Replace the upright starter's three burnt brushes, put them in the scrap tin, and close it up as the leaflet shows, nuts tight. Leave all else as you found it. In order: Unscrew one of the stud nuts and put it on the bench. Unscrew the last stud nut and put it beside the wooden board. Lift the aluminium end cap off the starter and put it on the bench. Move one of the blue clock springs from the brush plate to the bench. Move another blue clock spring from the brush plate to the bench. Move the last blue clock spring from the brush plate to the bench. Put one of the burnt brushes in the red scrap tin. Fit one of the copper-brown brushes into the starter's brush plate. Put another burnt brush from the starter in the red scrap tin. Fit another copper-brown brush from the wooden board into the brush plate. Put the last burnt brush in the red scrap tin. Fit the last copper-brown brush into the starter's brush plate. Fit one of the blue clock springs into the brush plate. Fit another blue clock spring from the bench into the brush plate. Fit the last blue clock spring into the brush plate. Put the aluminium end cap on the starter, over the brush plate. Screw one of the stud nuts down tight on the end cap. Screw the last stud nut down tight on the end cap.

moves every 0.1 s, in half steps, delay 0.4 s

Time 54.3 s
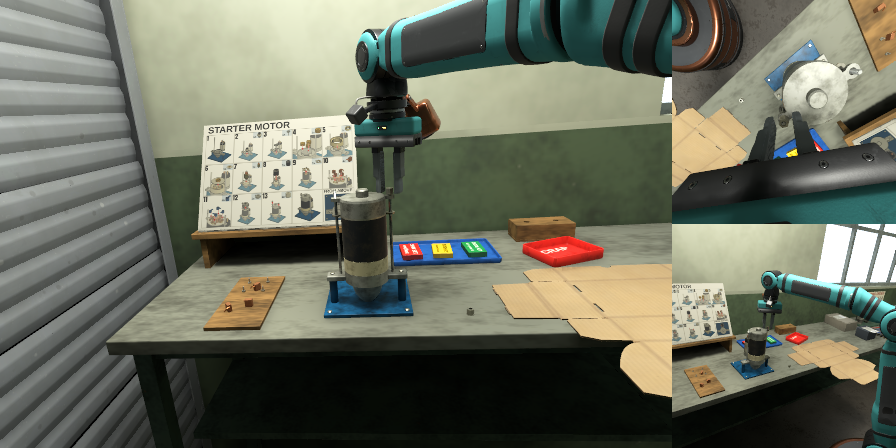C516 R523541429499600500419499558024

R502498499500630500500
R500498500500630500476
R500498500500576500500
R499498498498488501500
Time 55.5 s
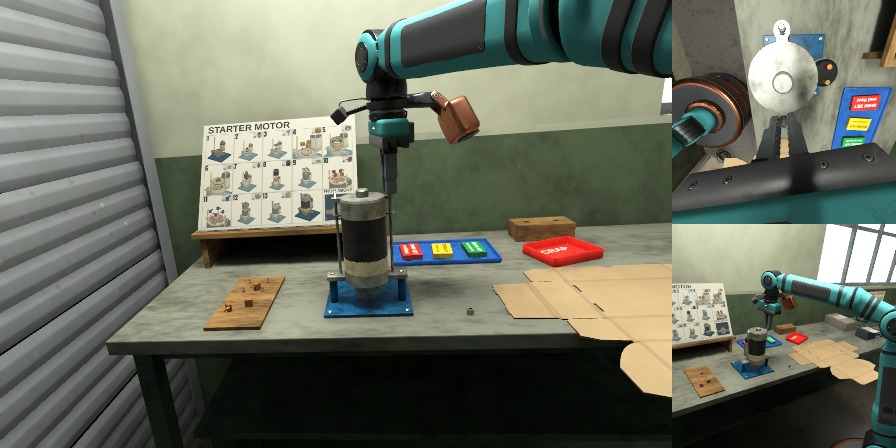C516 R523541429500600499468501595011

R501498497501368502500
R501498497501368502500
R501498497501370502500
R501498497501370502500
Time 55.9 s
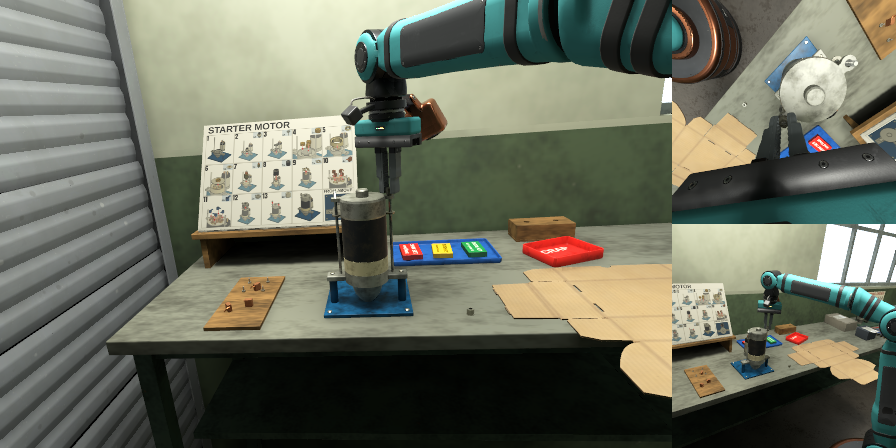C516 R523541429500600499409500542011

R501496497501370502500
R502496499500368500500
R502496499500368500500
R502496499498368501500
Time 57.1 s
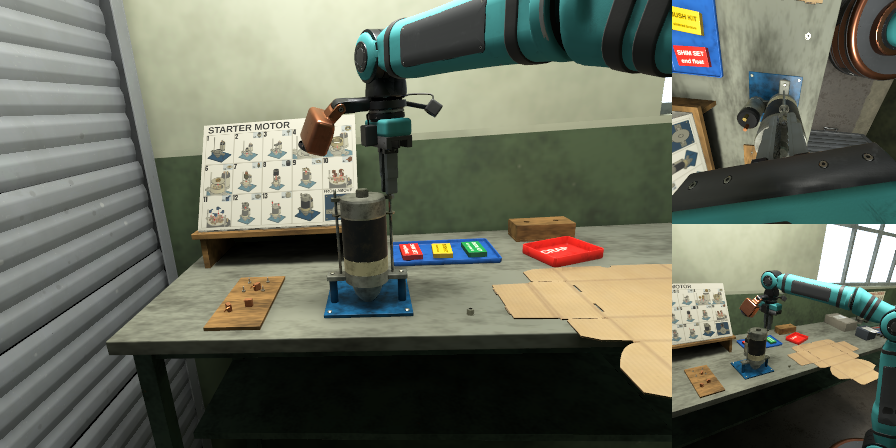C516 R523541429500600500543500410011

R502498499500382500500
R502498499500424500500
R502498499500464500500
hold
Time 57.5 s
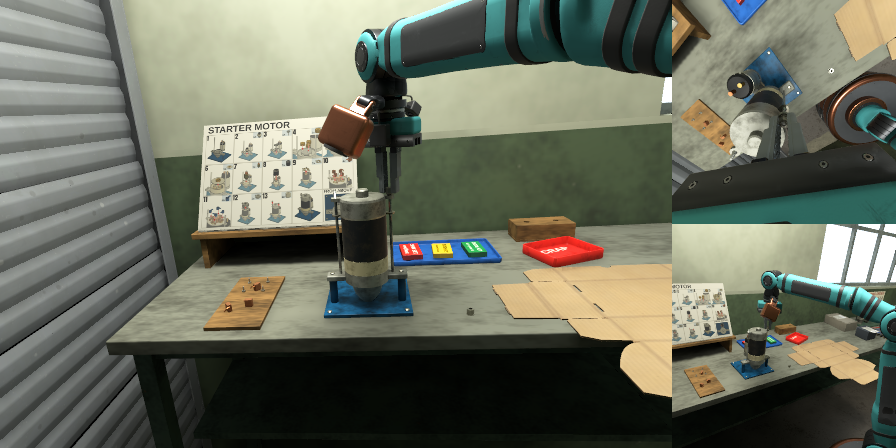C516 R523541429500600500595500469011

hold
hold
R502498499500546500513
R502498499500590500500
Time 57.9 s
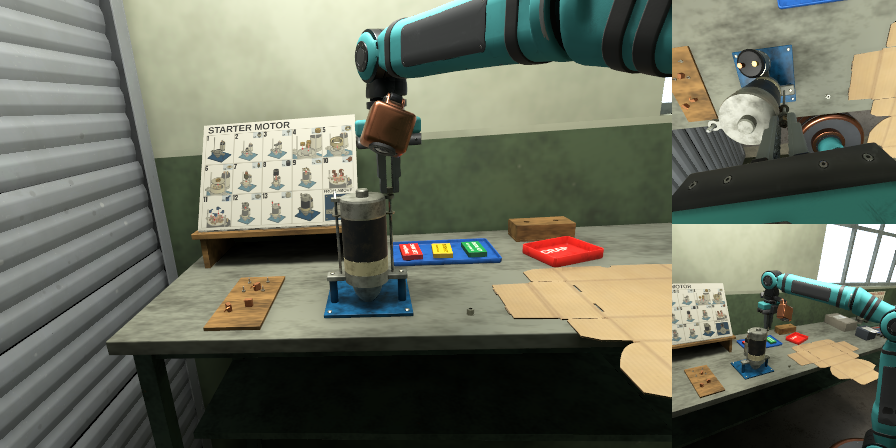C516 R523541429500600500600500503011

R501498497500624500500
R501496497500630500500
R501496497500630500500
R499496498500630500500
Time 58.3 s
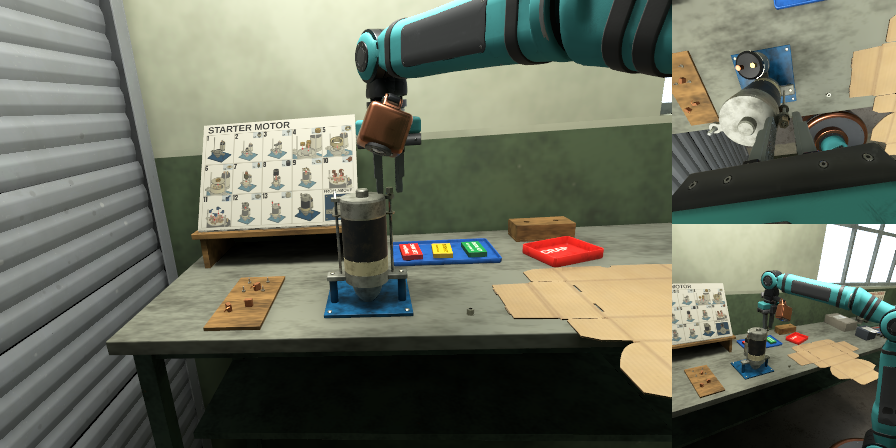C516 R523541429500600500600500490024

R499498498500630500500
R501498497500630500500
R501498497500630500500
R501498497500630500500
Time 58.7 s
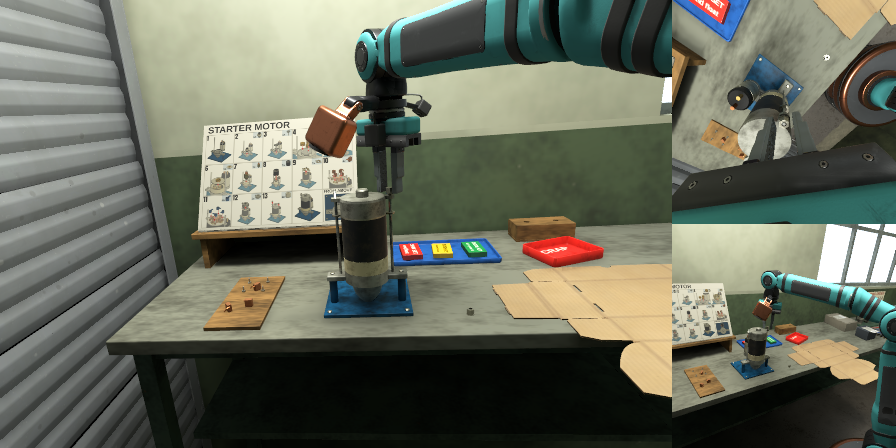C516 R523541429500600500554500416024

R501498497502630499500
R501498497502630499500
R501496497502630499500
R501496497500630500500
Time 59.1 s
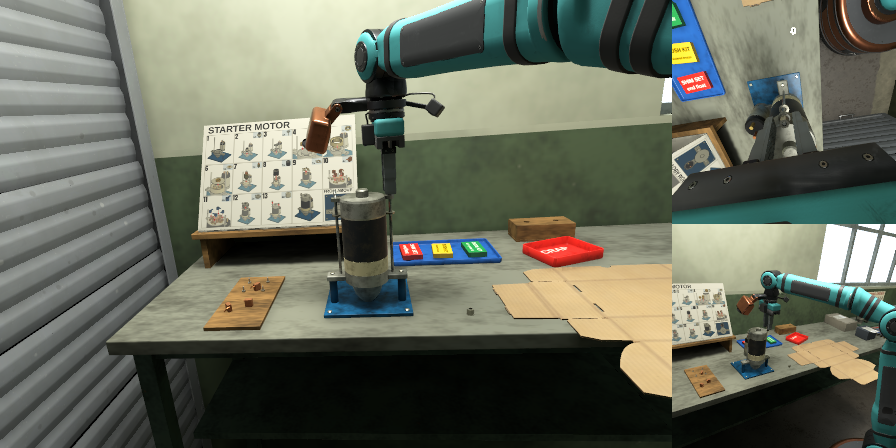C516 R523541429500600499477499403024

R502498499500630500500
R502498499500630500500
R502498499502630499500
R501498497501630497500
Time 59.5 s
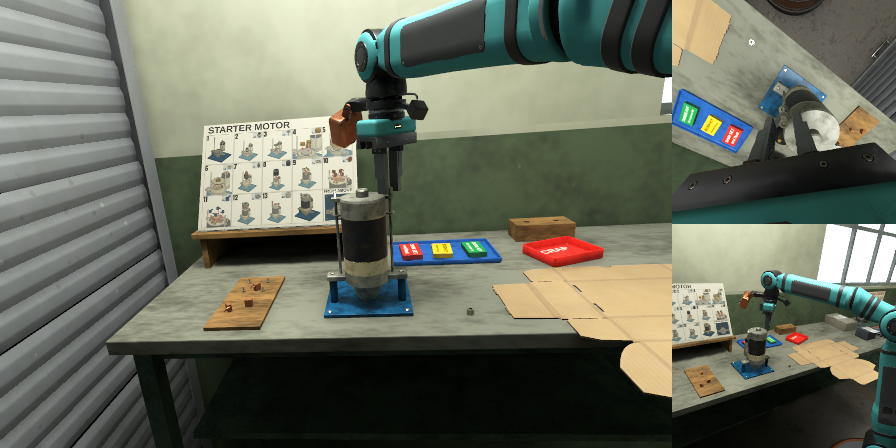C516 R523541429500600499414499449024

R499498498499630498500
R499498498500628500500
R499498498500628500500
R501496497500630500500
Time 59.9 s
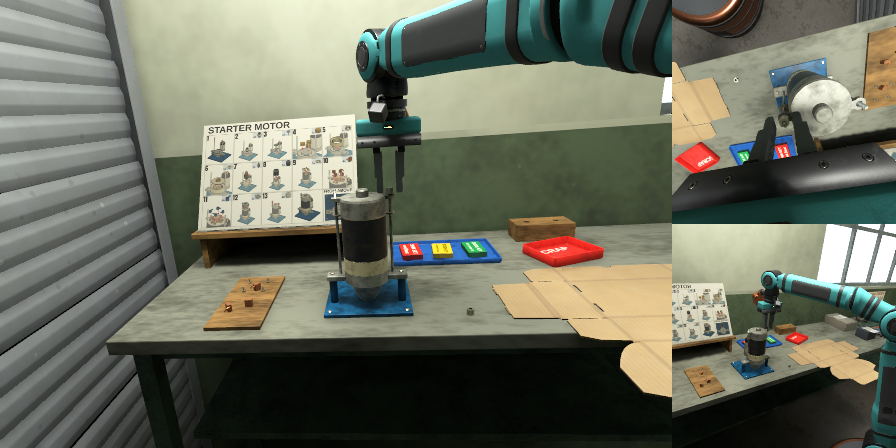C516 R523541429499600500401499517024

R501498497499630498500
R502498499499630498500
R502498499499630498500
R499498498500628500476
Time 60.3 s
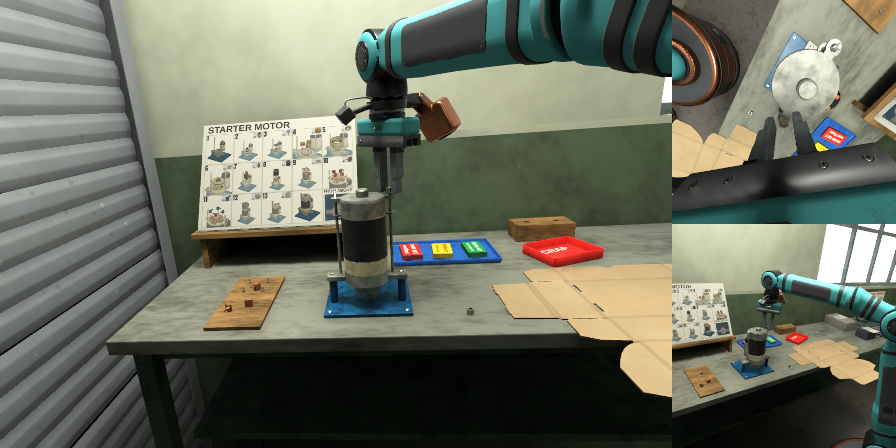C516 R523541429499600500444500583024

R499498498500574500500
R499498498500486500500
R502498499498410501500
R502498499498374501500
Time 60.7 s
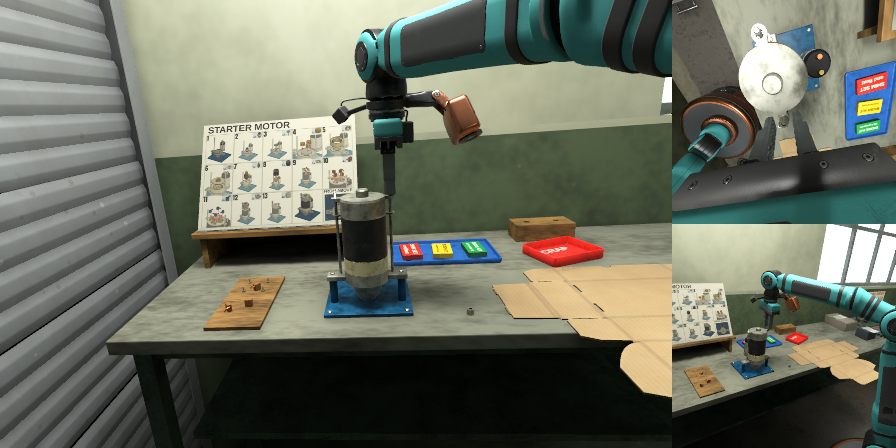C516 R523541429500600500521500598022

R502498499500368500500
R502498499501368502500
R501498497501368502500
R501498497501368502500
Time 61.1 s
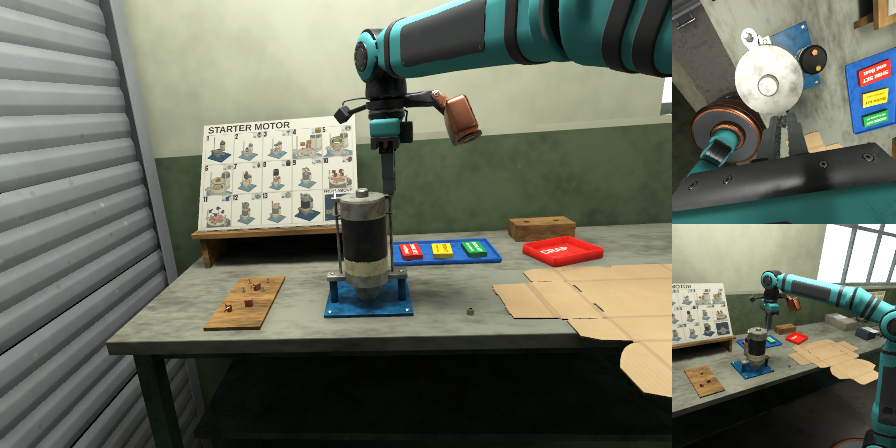C516 R523541429500600499512501599011

R502498499503368501500
R502498499501368502500
R502498499501368502500
R502498499501368502500
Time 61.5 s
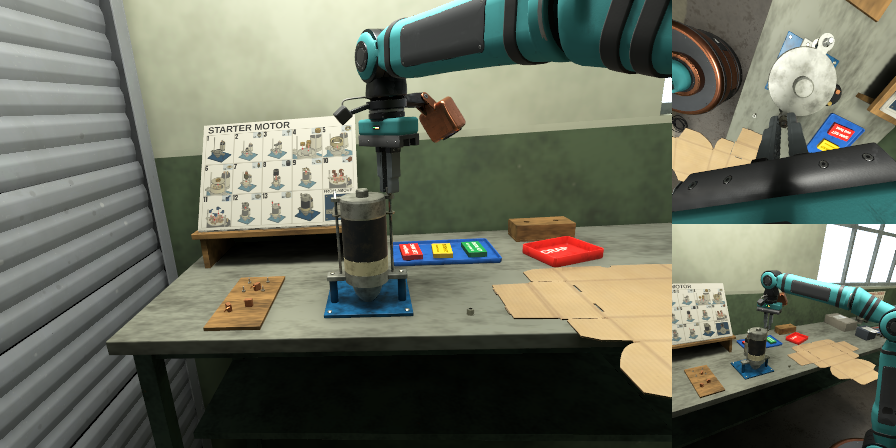C516 R523541429500600499436501576011

R502498499501370502500
R502498499501370502500
R501498497501368502500
R501498497501368502500
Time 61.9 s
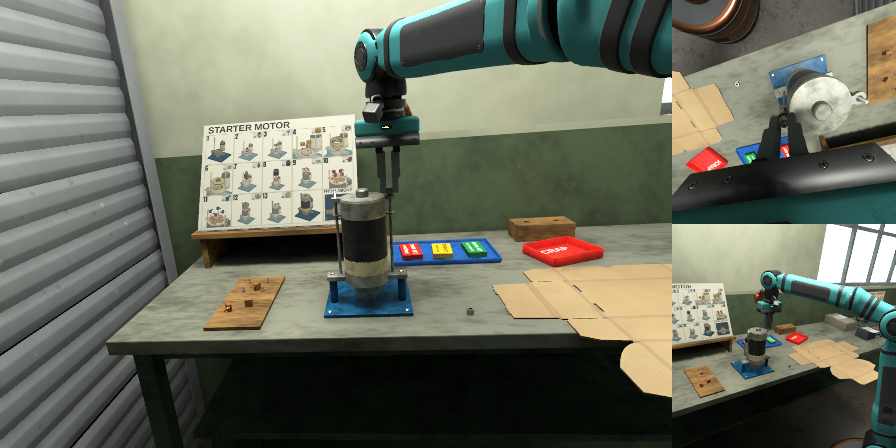C516 R523541429500600499400500505011

R501498497501368502500
R502498499501370502500
R502498499498368501500
R502498499498368501500
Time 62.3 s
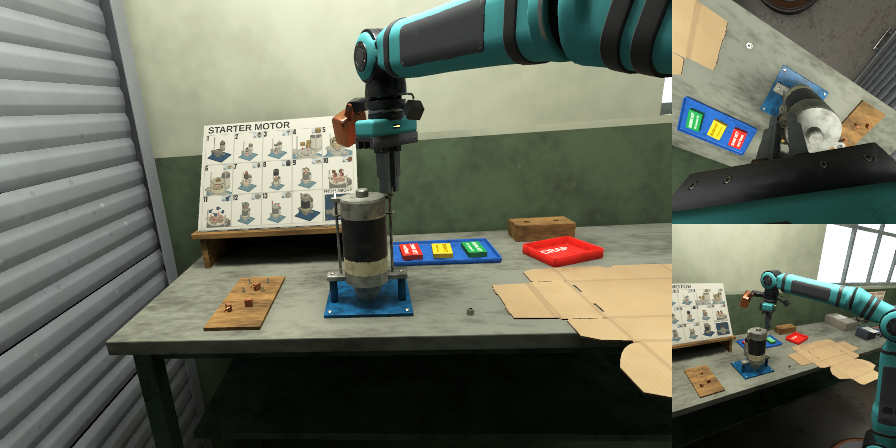C516 R523541429500600500428500431011

R502498499500368500500
R502498499500370500500
R502496499500368500500
R502496499500368500500
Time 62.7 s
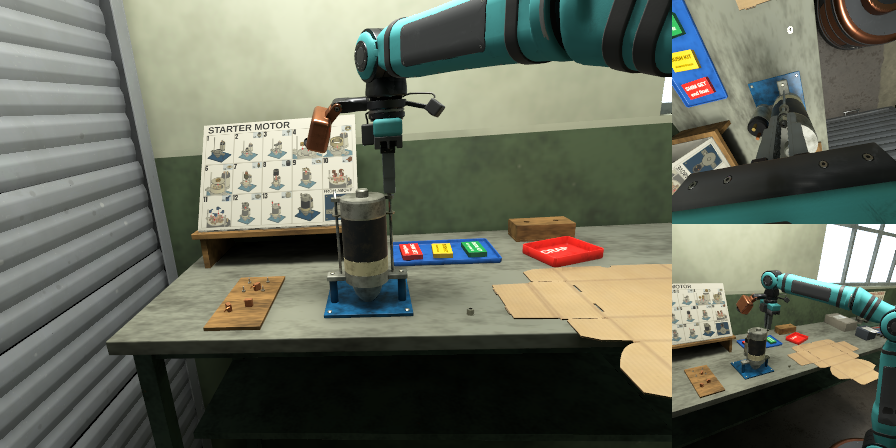C516 R523541429500600500500500400011

R501494497500368500500
R501494497500370500500
R501494497500382500500
R499496498500422500500
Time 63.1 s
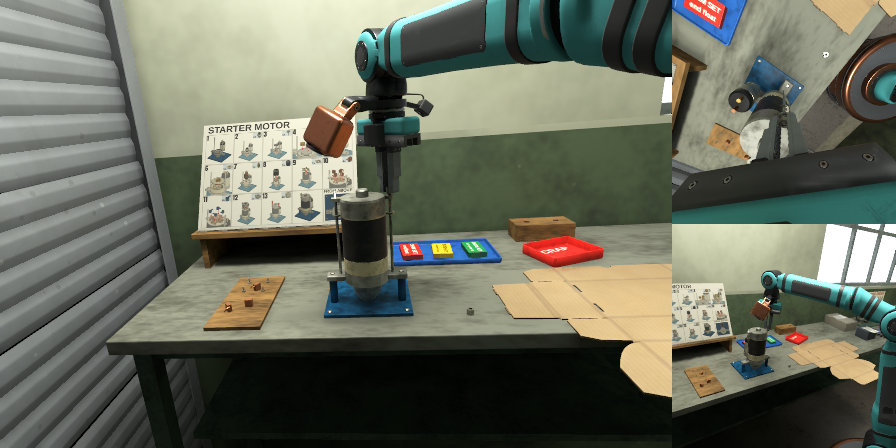C516 R523540429500600500580500440011

hold
hold
R502498499
hold
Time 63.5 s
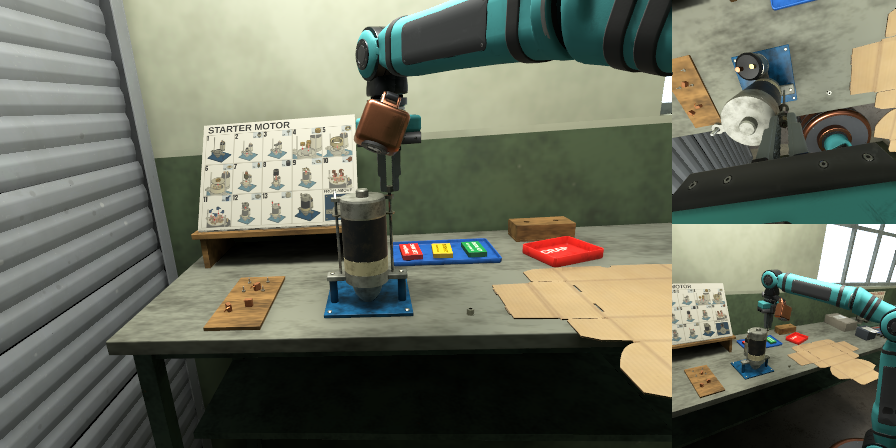C516 R523540429499600500600501507011

R502496499
R501488497
R501476497
R501464497
R497458495500504500500
R485458490500514500500
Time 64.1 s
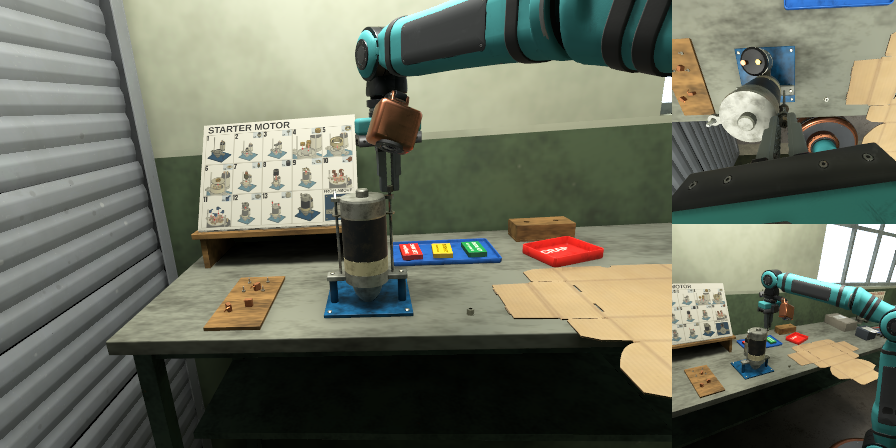C516 R523540429499600500600501510011

R470466480500530500500
R451480470500548500500
R438494463500562500500
R426510461500578500500
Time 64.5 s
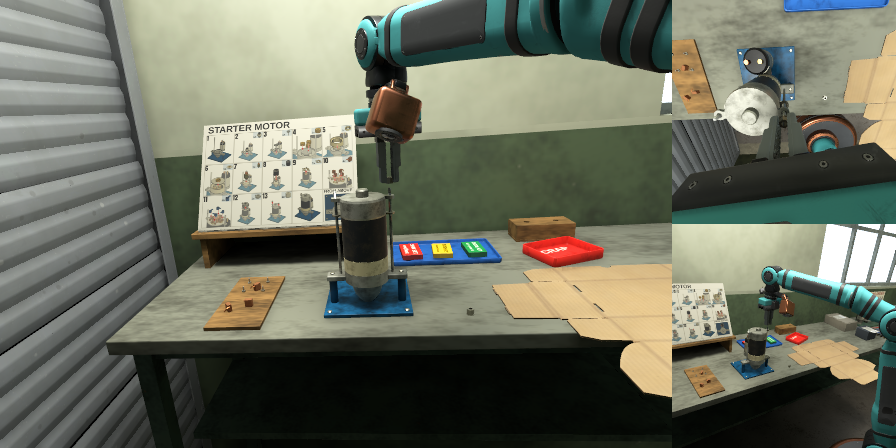C516 R523534429499600500600501508011

R416526464500588500500
R411546472500600500500
R409564480501606502500
R411584492501612502500
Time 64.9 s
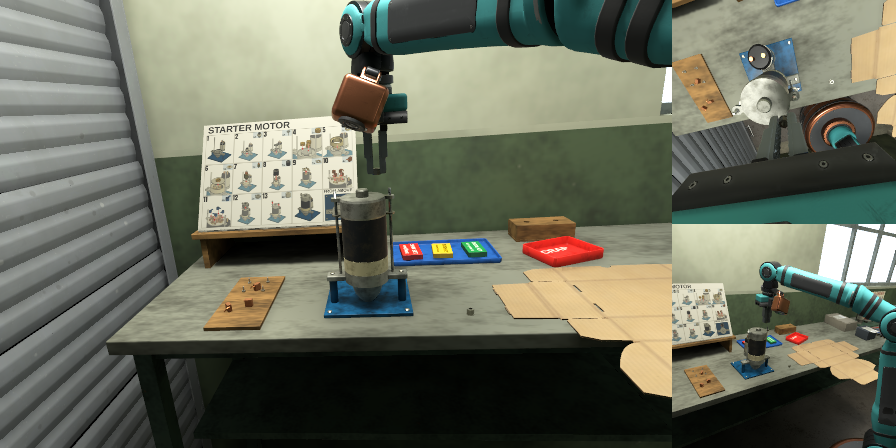C516 R516531425500600500599500484011

R414596502501612502500
R421612514499612503500
R426622523501608502500
R432630531501604502500
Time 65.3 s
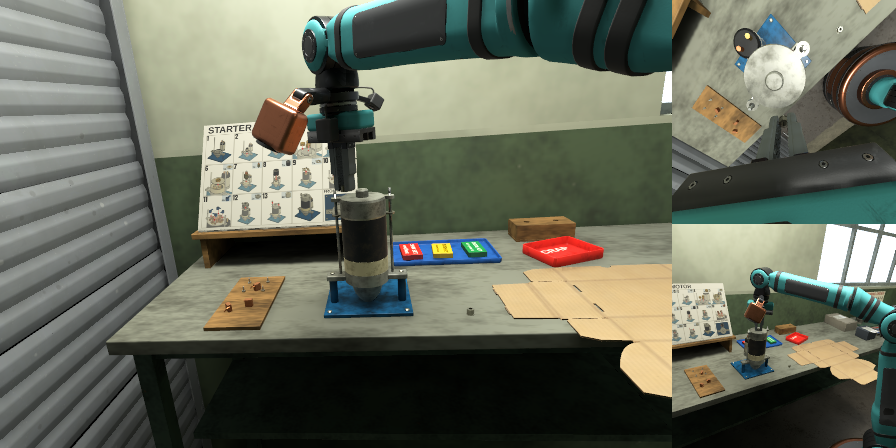C516 R500538419501600500573499432011

R440630536501594502500
R450630537501584502500
R459622537501570502500
R469610531503556501500
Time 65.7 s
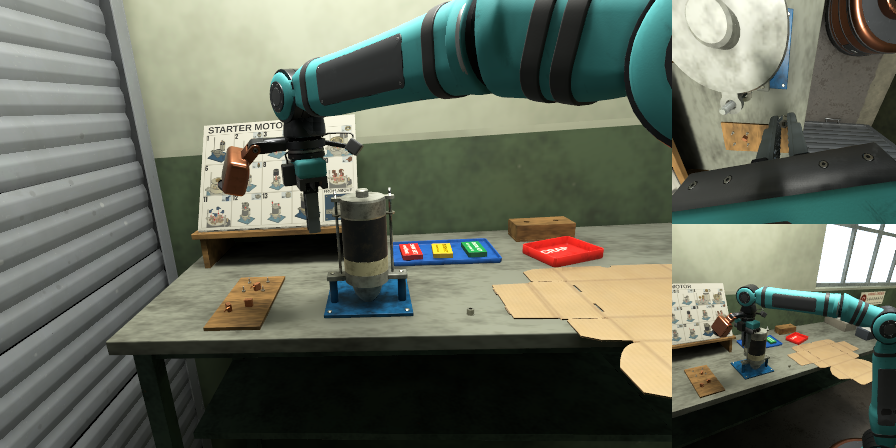C516 R484560422501600499505499400011

R479590523503540501500
R491568512
R498548505500508500500
R503532501
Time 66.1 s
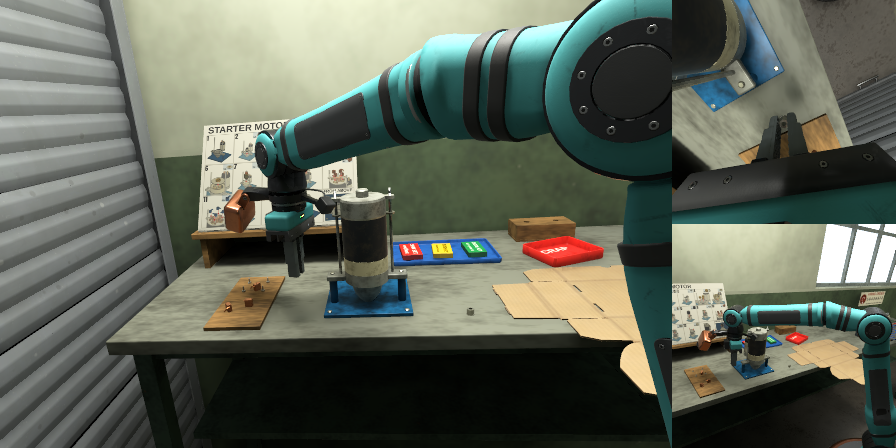C516 R474583428500600499456499410011

R502522499
hold
hold
R502498499500500500510
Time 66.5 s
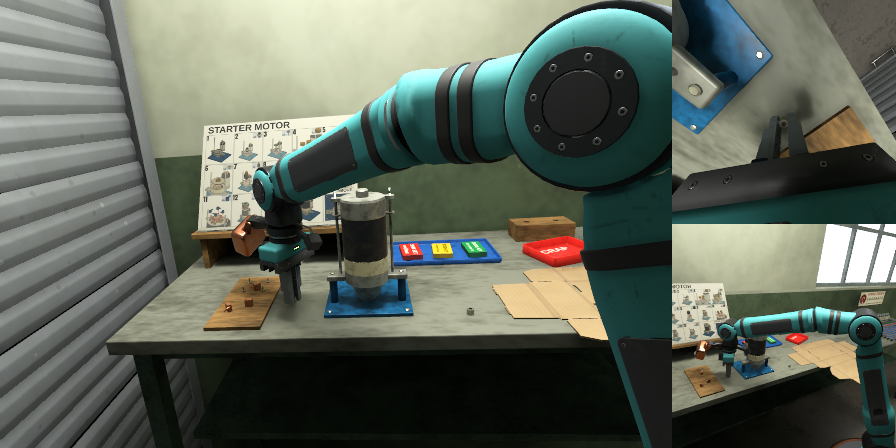C516 R472595431500600500444500417011

R502498499500500500508
R502496499
R502492499
R502486499
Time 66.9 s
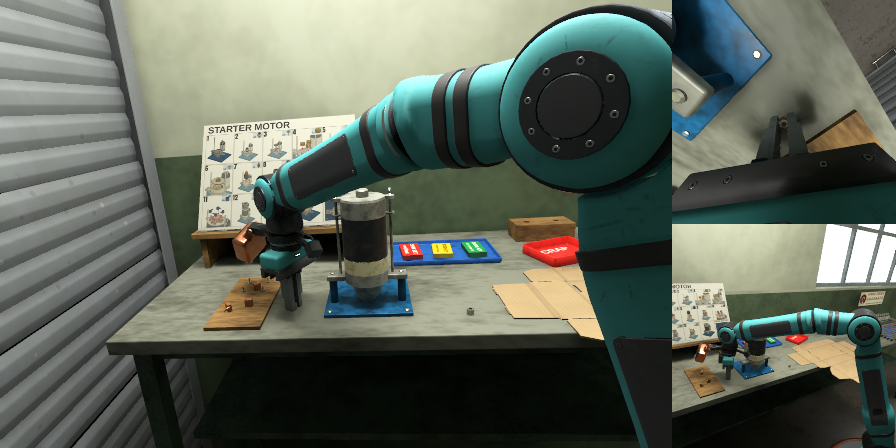C516 R472597431500600500444500417011

R502480499
R502468499
R504452500501502502500
R510424506501508502500
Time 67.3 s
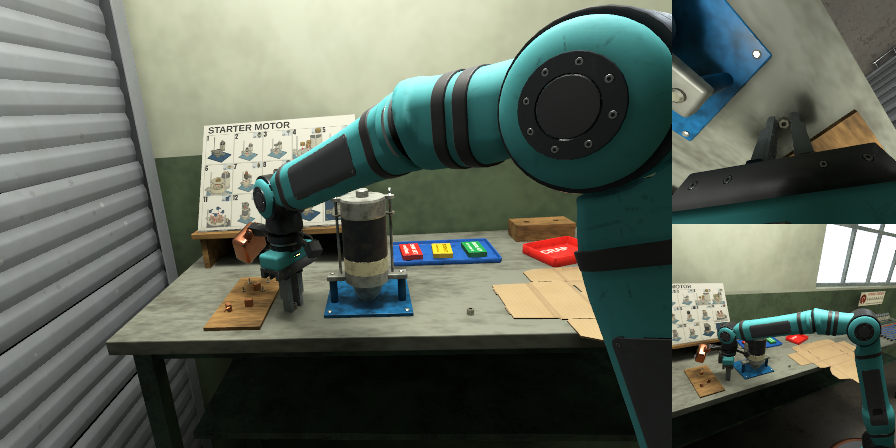C516 R472597431500600500444500417019

R517396514500516500521
R526370522500528500500
R533354527500538500500
R544346526500548500500
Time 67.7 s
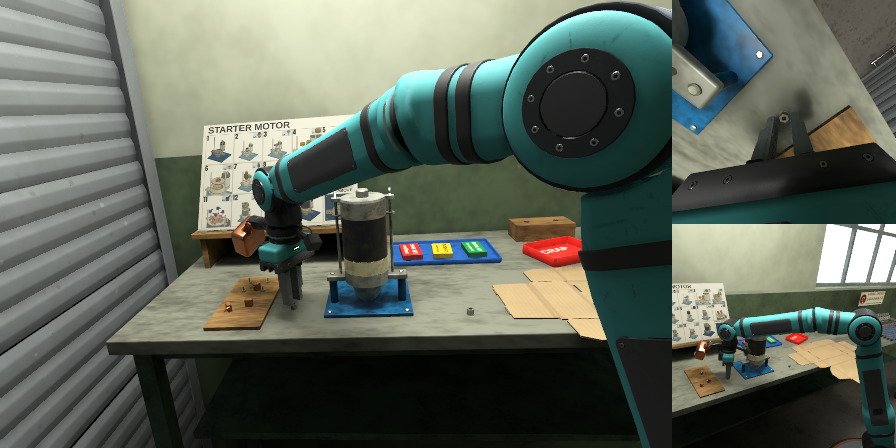C516 R472591431500600500444500417019

R554344523500554500500
R564350517500560500500
R576360508500564500500
R585382496499566498500
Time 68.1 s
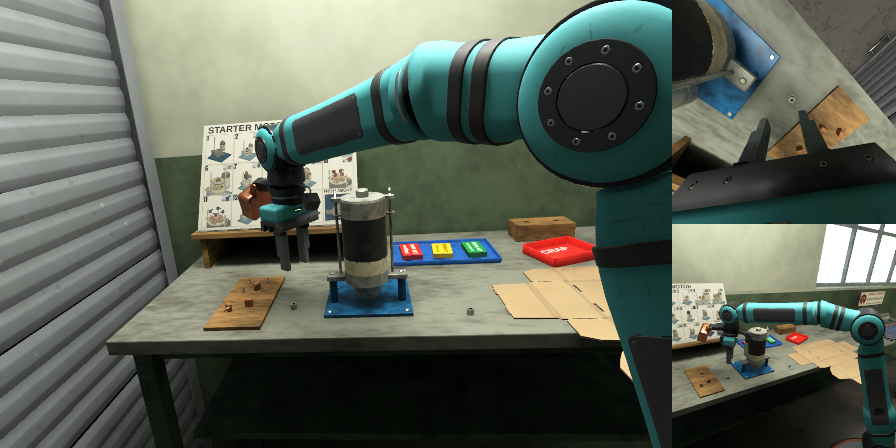C516 R477569435500600500430500429040

R591406483499566498500
R594440471499562498500
R590468464500556500500
R578494463500546500500
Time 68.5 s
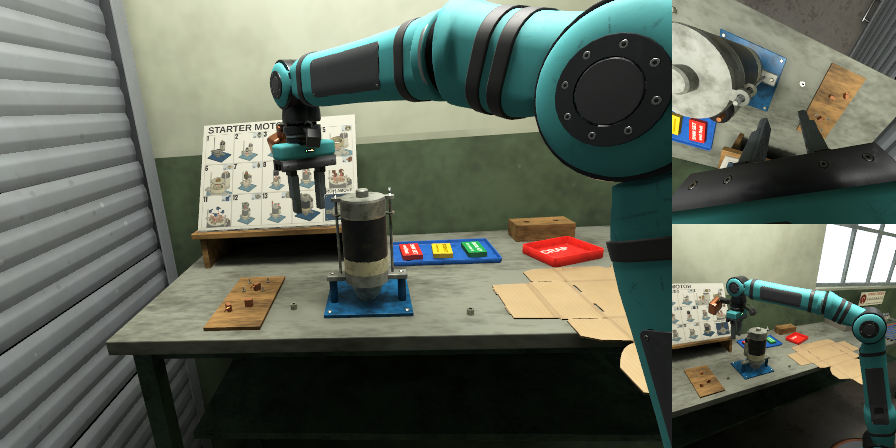C516 R488543438499600500409499459040

R560508469500536500500
R537516480501522497500
R516516489
R504512495
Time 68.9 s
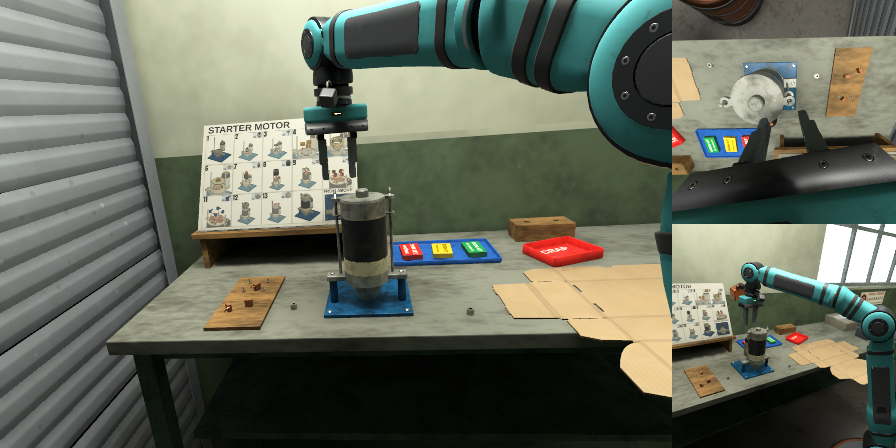C516 R502533434499600499400499492040

hold
R501498497
hold
hold
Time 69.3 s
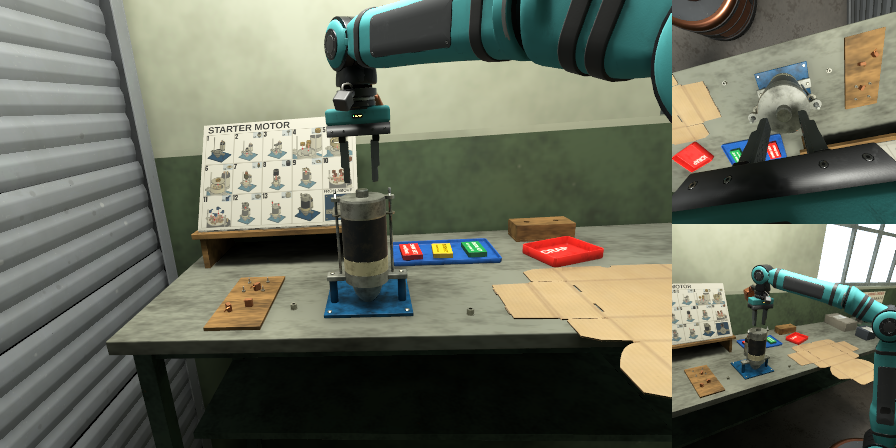C516 R510536430500600500400500509040

R501506497
R501514497
R501522497
R501524497
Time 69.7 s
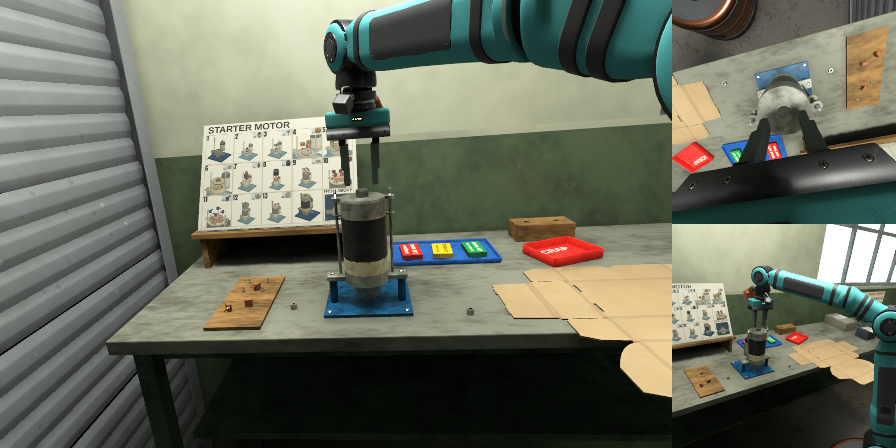C516 R510536430500600500400500509040

R500520500
R500514500
R502508499
R501504497
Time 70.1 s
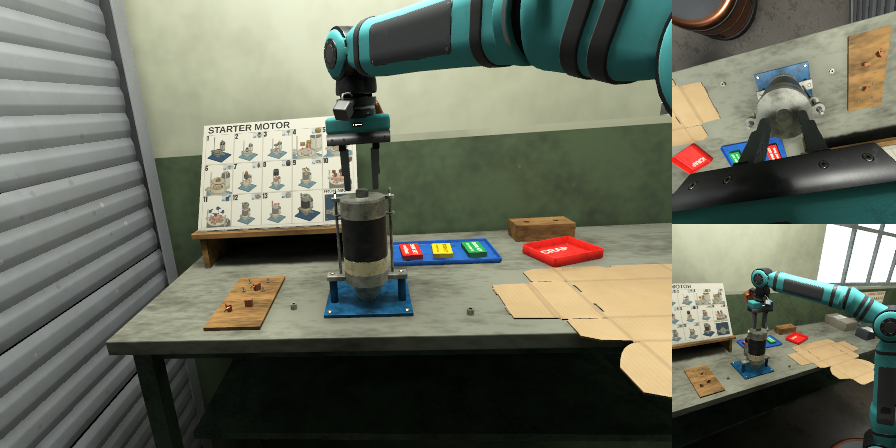C516 R510539430500600500400500509040

hold
hold
hold
R501500497498500501460
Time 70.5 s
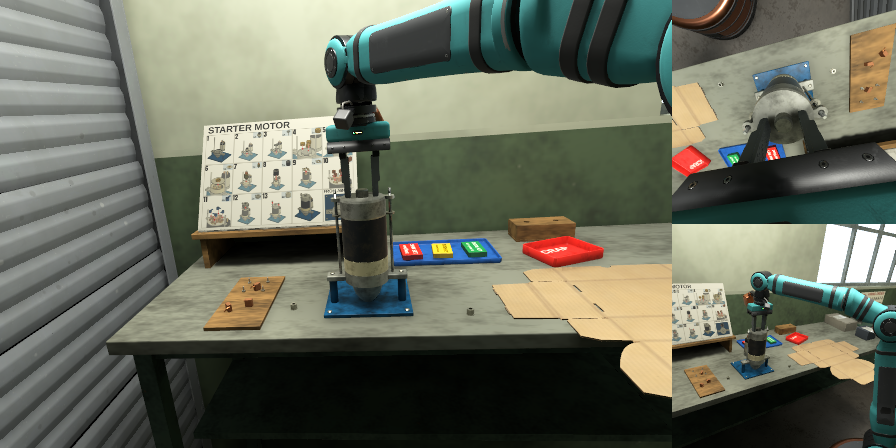C516 R510542430500600500400500509040

R502498499
hold
hold
hold
R501498497
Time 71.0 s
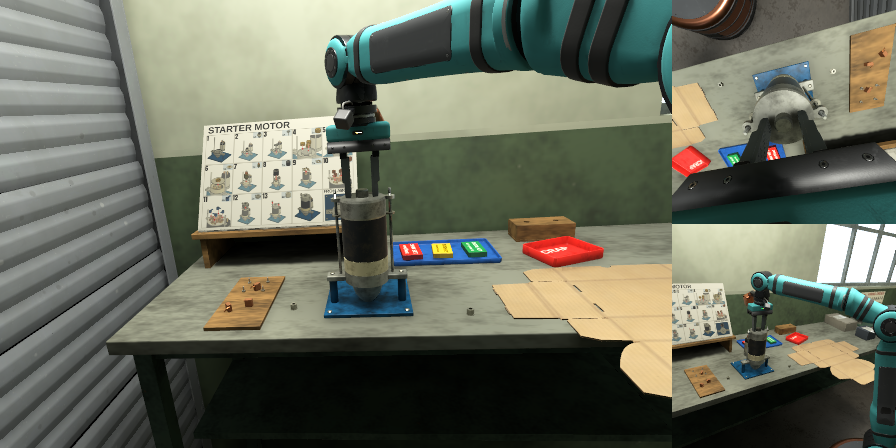C516 R510542430500600500400500509023

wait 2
R501490497
R501480497
R501462497
R502448499
R502440499
R502438499
